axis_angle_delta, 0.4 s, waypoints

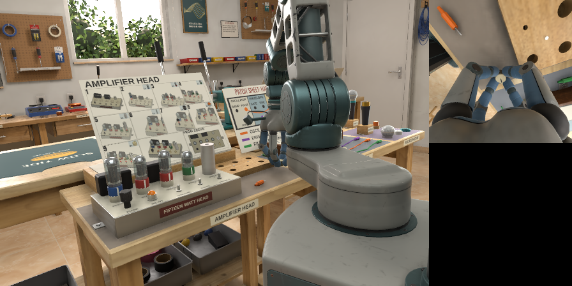R 351 -331 36, 0 0 -100, 6 -100 0, 17, tips 0 -17 157, 18 0 157, 0 19 157, -18 0 157. Base. Camera -31 525 306, 57 -79 -22, -82 -58 -7

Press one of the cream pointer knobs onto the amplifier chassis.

position: 1.4 5.0 5.3; rotation: 0.02 -0.01 1.00 14.2; gripper: 0.2; thumb: 0.0 1.2 -0.6; index: -1.6 0.0 -0.8; middle: 0.0 -1.9 -1.0; ring: 1.8 0.0 -1.0
base: 0.0 0.0 0.0
